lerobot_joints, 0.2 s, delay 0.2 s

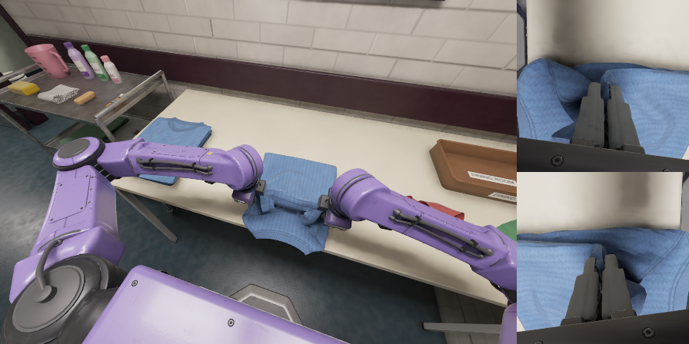R joints 73 43 108 132 -68 -126 38, 402 -98 74, 29 0 -96, -96 0 -29, 8. L joints 85 52 96 135 -70 -112 30, 401 128 73, 29 0 -96, 96 1 29, 7. Torso joints 627. Base. Head 17 52. Camera 122 22 557, 59 18 -78, 29 -96 0
{"right_j1.pos": 72.6, "right_j2.pos": 42.9, "right_j3.pos": 107.9, "right_j4.pos": 132.4, "right_j5.pos": -68.2, "right_j6.pos": -126.3, "right_j7.pos": 37.7, "right_grip.pos": 8, "left_j1.pos": 85.4, "left_j2.pos": 51.9, "left_j3.pos": 96.3, "left_j4.pos": 135.4, "left_j5.pos": -70.4, "left_j6.pos": -112.1, "left_j7.pos": 29.6, "left_grip.pos": 8, "t1.pos": 627.4, "forward.pos": 0.0, "left.pos": 0.0, "turn_left.pos": 0.0, "pan.pos": 17.1, "tilt.pos": 51.5}

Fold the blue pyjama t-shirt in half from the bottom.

{"right_j1.pos": 69.1, "right_j2.pos": 42.8, "right_j3.pos": 107.6, "right_j4.pos": 131.8, "right_j5.pos": -69.3, "right_j6.pos": -125.8, "right_j7.pos": 36.8, "right_grip.pos": 7, "left_j1.pos": 82.1, "left_j2.pos": 51.7, "left_j3.pos": 95.8, "left_j4.pos": 134.7, "left_j5.pos": -71.6, "left_j6.pos": -111.2, "left_j7.pos": 28.8, "left_grip.pos": 5, "t1.pos": 627.6, "forward.pos": 0.1, "left.pos": 0.0, "turn_left.pos": 0.0, "pan.pos": 17.1, "tilt.pos": 51.5}
